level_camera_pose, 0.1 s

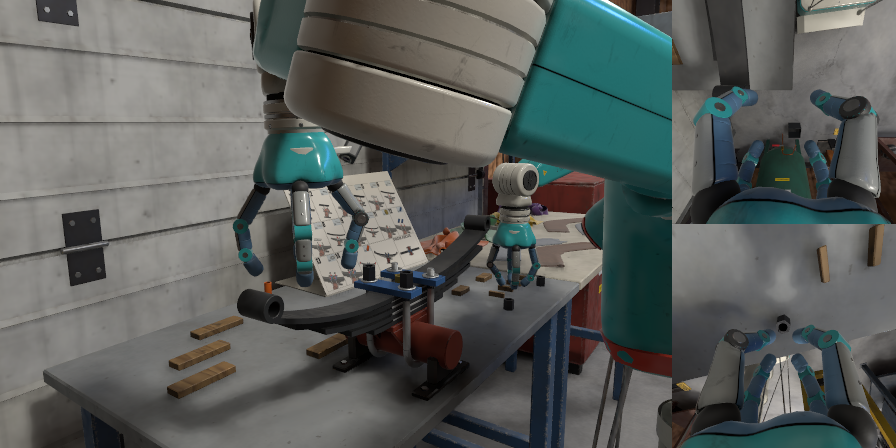R 366 315 1049, 0 100 -1, 98 0 -21, 30, tips 0 -22 123, 22 0 123, 0 21 123, -22 0 123. L -37 123 496, 1 100 0, 99 -1 11, 77, tips 0 45 123, 45 0 123, 0 -45 123, -45 0 123. Base. Camera 381, 0 17 98, 100 3 0
R591579512500600499598500479030t500500500i500500500m500500500r500500500 L491531374501600500599499511077t500500500i500500500m500500500r500500500 B500500500

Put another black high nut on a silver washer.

R591579512500600499598499482031t500499500i500500499m500501500r499500500
